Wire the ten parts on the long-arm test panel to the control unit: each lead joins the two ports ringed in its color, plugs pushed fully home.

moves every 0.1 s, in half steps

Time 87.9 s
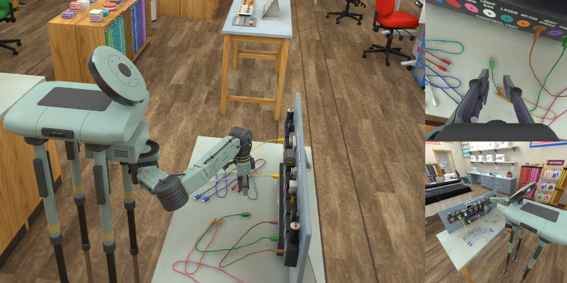C531 R540781617513599500512498401029e472739552

R504618518502492500500e517556490
R503596506e507546489
R502570500e503534494
R500536498
hold
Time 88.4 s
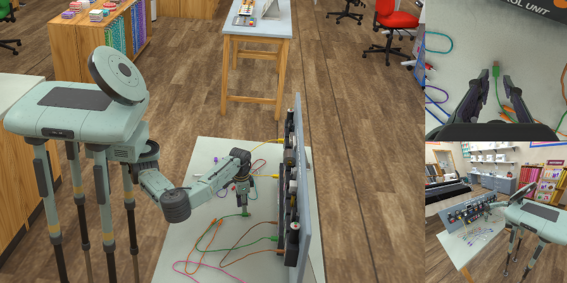C531 R541804619513599501515499401029e475749550

hold
hold
R500520500499500510500
R498540500498500516500
R500546500500500512500
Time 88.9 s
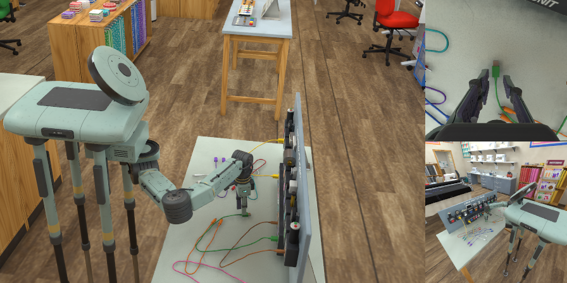C531 R541808619507600501515500401029e477751551

R500536500
R500522500
R498512502500500500500
R500506500
R500504500500500500471
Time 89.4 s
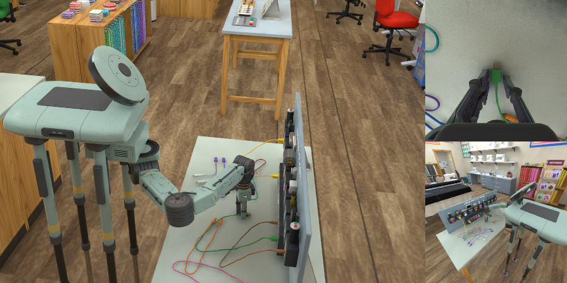C531 R541813619505600501515500401029e478754551

hold
hold
R500504498498500500500
hold
hold
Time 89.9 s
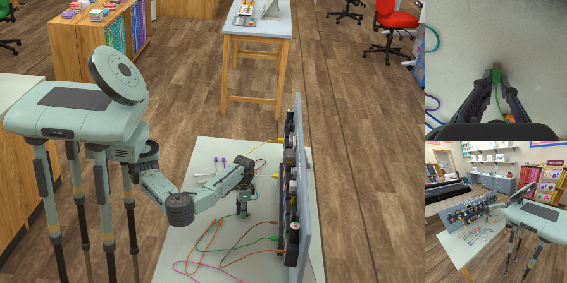C531 R541813620505600501515500401016e479754551

hold
hold
R501472496e496478503
R501438496e495462505
R500400498500502500500e493448509
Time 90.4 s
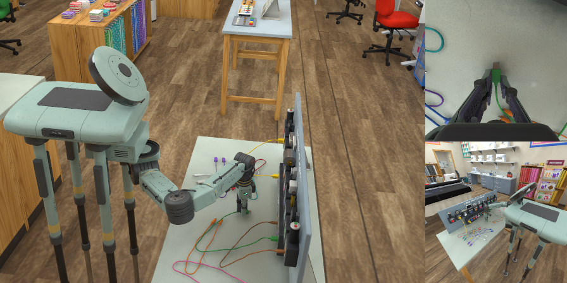C531 R541807619505600501515500401016e478750551

R499380496500504500500e491442511
R499372482500506500500e483442508
R499376464500510498500e472448504
R497388434500512498500e457460496
R494408412500510498500e450474489
